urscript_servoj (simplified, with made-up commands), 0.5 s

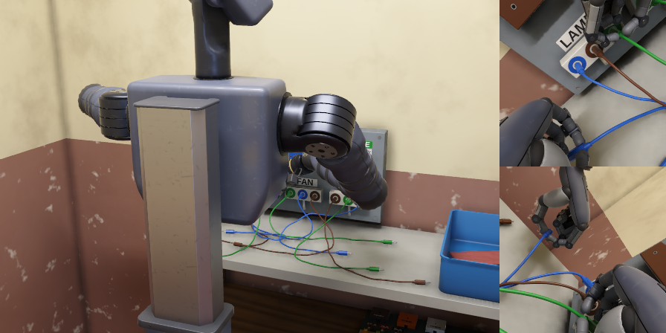R joints 49 12 -54 67 83 -46 -64, 614 78 89, 28 32 -91, 5 94 34, 0, tips 18 36 106, 19 57 107, 7 43 69, -10 40 61, -21 40 56. L joints 88 49 -124 112 25 -53 91, 526 216 64, 5 7 -100, -100 8 -5, 0, tips 17 -37 105, 19 -56 107, 6 -45 63, -11 -43 56, -22 -42 51. Torso joints 761. Base. Camera -971 -456 673, 90 34 -28, 35 -94 -2
right: servoj([0.8498, 0.2018, -0.9477, 1.1663, 1.4421, -0.7948, -1.1205])
right: rq_move(255)
right: set_thumb([0.018, 0.036, 0.106])
right: set_index([0.019, 0.057, 0.107])
right: set_middle([0.007, 0.043, 0.069])
right: set_ring([-0.010, 0.040, 0.061])
right: set_little([-0.021, 0.040, 0.056])
left: servoj([1.5389, 0.8533, -2.1630, 1.9617, 0.4371, -0.9264, 1.5884])
left: rq_move(255)
left: set_thumb([0.017, -0.037, 0.105])
left: set_index([0.019, -0.056, 0.107])
left: set_middle([0.006, -0.045, 0.063])
left: set_ring([-0.011, -0.043, 0.056])
left: set_little([-0.022, -0.042, 0.051])
set_torso([0.761])
set_base([0.000, 0.000, 0.0000])

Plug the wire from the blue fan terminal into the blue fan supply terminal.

right: servoj([0.8943, 0.3597, -0.9936, 1.5391, 1.1618, -0.8280, -0.5339])
right: rq_move(232)
right: set_thumb([0.017, 0.030, 0.107])
right: set_index([0.018, 0.064, 0.107])
right: set_middle([0.007, 0.044, 0.075])
right: set_ring([-0.010, 0.040, 0.064])
right: set_little([-0.022, 0.039, 0.060])
left: servoj([1.6541, 0.8767, -2.1875, 2.0092, 0.4534, -0.7198, 1.4086])
left: set_thumb([0.020, -0.056, 0.093])
left: set_index([0.024, -0.035, 0.092])
left: set_middle([0.006, -0.044, 0.063])
left: set_ring([-0.011, -0.044, 0.055])
left: set_little([-0.022, -0.041, 0.051])
